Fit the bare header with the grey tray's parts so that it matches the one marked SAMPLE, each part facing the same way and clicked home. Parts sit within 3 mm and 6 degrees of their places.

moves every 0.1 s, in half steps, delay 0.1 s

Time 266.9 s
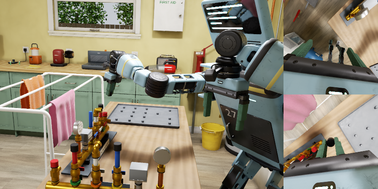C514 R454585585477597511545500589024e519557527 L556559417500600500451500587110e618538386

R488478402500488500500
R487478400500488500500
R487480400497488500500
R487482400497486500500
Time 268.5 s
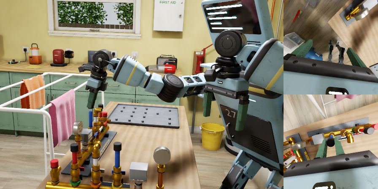C514 R445581510475597503515501599024e530557512 L556559417500600500451500587110e618538386

hold
hold
R499508502
R499516502
R499520502
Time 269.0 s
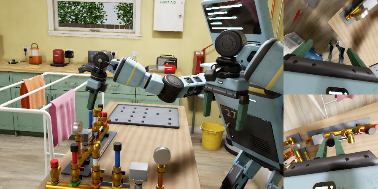C514 R445582511475597503515501599024e530558512 L556559417500600500451500587110e618538386

R500518500
R500518500
R500520500
R500520500
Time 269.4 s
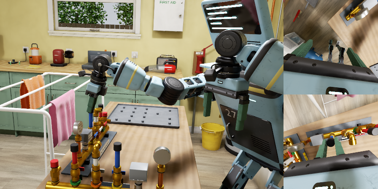C514 R445587511475597503515501599024e531561511 L556559417500600500451500587110e618538386

R500520500
R500522500501500498500
R500526500e496520505
R497526500
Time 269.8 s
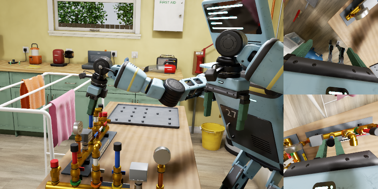C514 R445588511474597503515501599024e531562511 L557559418500600500451500587110e618538386

R497524500
R497516500
R499506502e496506505
R499500502e495504506
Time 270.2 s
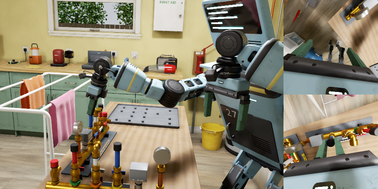C514 R445588511475597503515501599024e530563512 L556559417500600500451500587110e618538386

R500498500
R500496500
hold
hold
R500496500500500500511
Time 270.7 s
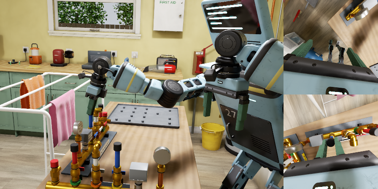C514 R445588511475597503515501599024e530563512 L556559417500600500451500587110e618538386

hold
hold
hold
R500490500
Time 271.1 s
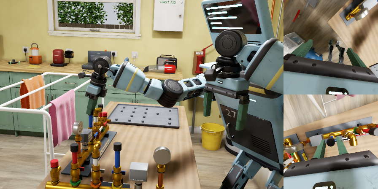C514 R445587511475597503515501599035e530562512 L556559418500600500451500587110e618538386

R502470501
R511456512500500500535
R527452529
R542454543e509512489
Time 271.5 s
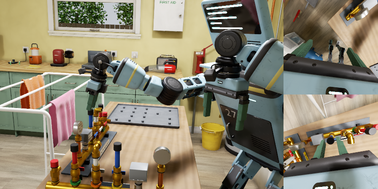C514 R446580513475597503515501599048e530559511 L556559417500600500451500587110e618538386

R551460551498498499500e504526495
R547474549e503522497
R538488539e503518497
R524498524e504518498
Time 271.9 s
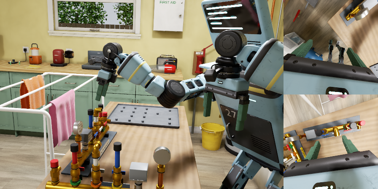C514 R456572523475597502514502599070e532564510 L556559418500600500451500587110e618538386

hold
hold
R502500501
R502500501
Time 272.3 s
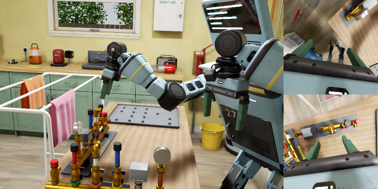C514 R458573525476597502514501599070e532565510 L556559417500600500451500587110e618538386

hold
hold
hold
hold
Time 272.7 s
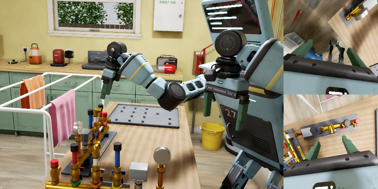C514 R458573525476597502514501599070e532565510 L556559417500600500451500587110e618538386

hold
hold
hold
hold
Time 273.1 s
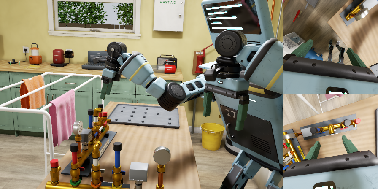C514 R458573525476597502514501599070e532565510 L556559417500600500451500587110e618538386

done
